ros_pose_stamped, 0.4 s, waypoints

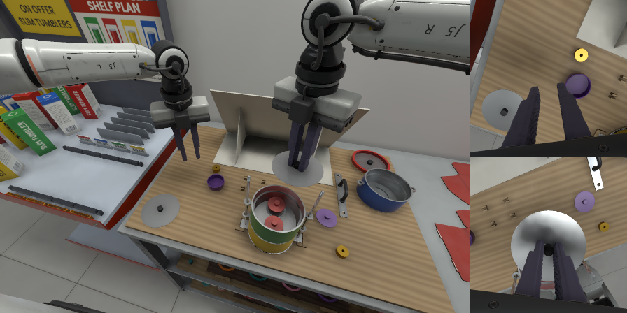R 459 -54 226, -3 -6 -100, -53 -85 7, 15. L 512 231 139, 0 0 -100, 48 -88 0, 26. Base. Head 13 45. Camera 149 18 530, 69 15 -71, 22 -98 0
right_pose: {position: {x: 0.4593, y: -0.0537, z: 0.2261}, orientation: {x: 0.960, y: -0.276, z: -0.007, w: 0.035}}
right_gripper: {position: 0.0145}
left_pose: {position: {x: 0.5120, y: 0.2310, z: 0.1392}, orientation: {x: -0.969, y: -0.246, z: 0.002, w: 0.000}}
left_gripper: {position: 0.0264}
base: {forward: 0.0000, left: 0.0000, turn_left: 0.000}
head: {pan: 0.220, tilt: 0.785}

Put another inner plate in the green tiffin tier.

right_pose: {position: {x: 0.4022, y: -0.0280, z: 0.2295}, orientation: {x: 0.960, y: -0.275, z: -0.012, w: 0.055}}
right_gripper: {position: 0.0004}
left_pose: {position: {x: 0.5120, y: 0.2313, z: 0.1393}, orientation: {x: -0.969, y: -0.246, z: 0.002, w: 0.000}}
